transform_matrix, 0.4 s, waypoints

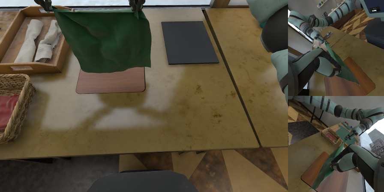R 548 -3 298, -14 0 -99, 0 100 0, 0, tips 12 32 105, 14 43 105, 5 38 53. L 550 192 298, -14 0 -99, 1 100 0, 0, tips 9 -30 104, 15 -39 104, 5 -38 53. Base. Head -3 46. Camera 207 -3 483, 48 -4 -88, -5 -100 1
right matrix: -0.990 0.002 -0.142 0.548 0.002 1.000 -0.001 -0.003 0.142 -0.002 -0.990 0.298; gripper: 0.000; thumb: 0.012 0.032 0.105; index: 0.014 0.043 0.105; middle: 0.005 0.038 0.053
left matrix: -0.990 0.006 -0.138 0.550 0.007 1.000 -0.002 0.192 0.138 -0.003 -0.990 0.298; gripper: 0.000; thumb: 0.009 -0.030 0.104; index: 0.015 -0.039 0.104; middle: 0.005 -0.038 0.053
base: 0.000 0.000 0.000
head: -0.052 0.801

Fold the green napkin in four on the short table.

right matrix: -0.998 0.009 -0.063 0.540 0.009 1.000 0.003 -0.001 0.063 0.003 -0.998 0.292; thumb: 0.015 0.046 0.099; index: 0.017 0.028 0.099; middle: 0.005 0.037 0.053
left matrix: -0.998 0.006 -0.062 0.542 0.006 1.000 0.001 0.187 0.062 0.001 -0.998 0.292; thumb: 0.015 -0.045 0.100; index: 0.018 -0.025 0.098
